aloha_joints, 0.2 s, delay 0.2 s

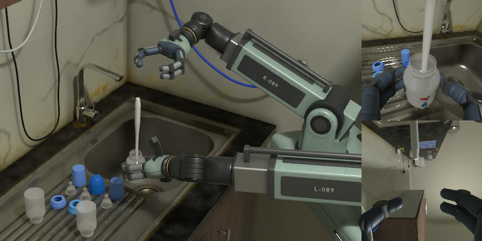R joints 44 111 8 78 -89 -159, 519 -293 394, 75 64 -18, -65 76 -1, 56, tips 0 -37 134, 12 36 136, -12 36 136. L joints -31 83 63 54 -35 26, 560 -275 114, 41 -80 -44, -89 -45 -1, 45, tips 0 31 145, 12 -30 146, -12 -32 146. Torso joints 672. Camera 878 1050 1072, -27 -82 -51, -96 29 4
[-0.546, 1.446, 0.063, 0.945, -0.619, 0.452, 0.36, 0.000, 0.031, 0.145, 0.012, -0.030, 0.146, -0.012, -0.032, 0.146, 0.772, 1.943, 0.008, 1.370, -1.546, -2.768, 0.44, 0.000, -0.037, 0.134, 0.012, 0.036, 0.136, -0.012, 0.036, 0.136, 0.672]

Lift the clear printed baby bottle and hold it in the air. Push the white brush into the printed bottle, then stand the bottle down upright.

[-0.568, 1.334, 0.069, 1.050, -0.515, 0.336, 0.24, 0.000, 0.008, 0.138, 0.012, -0.010, 0.140, -0.012, -0.011, 0.141, 0.892, 1.952, 0.011, 1.414, -1.659, -2.780, 0.45, 0.000, -0.037, 0.135, 0.012, 0.036, 0.135, -0.012, 0.036, 0.136, 0.672]
